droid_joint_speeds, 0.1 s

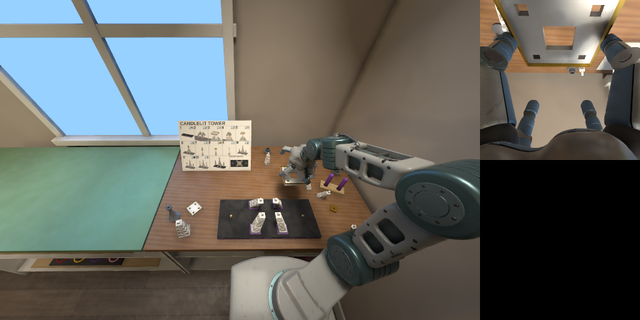R joints 61 -76 -7 131 9 21 -37, 549 -89 213, 58 0 -82, 57 72 41, 132, tips 0 -85 159, 82 0 160, 0 66 163, -66 0 163. Torso joints 579. Base. Head 0 45. Camera 21 163 753, 71 0 -71, 0 -100 0

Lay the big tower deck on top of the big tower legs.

[-0.34, -0.78, -0.60, 0.58, 0.68, 0.17, 0.65, 0.27, 0.000, 0.000, 0.000, 0.000, 0.000, 0.000, 0.000, 0.000, 0.000, 0.000, 0.000, 0.000, 0.000, 0.000, 0.000, 0.00, 0.00, 0.00]
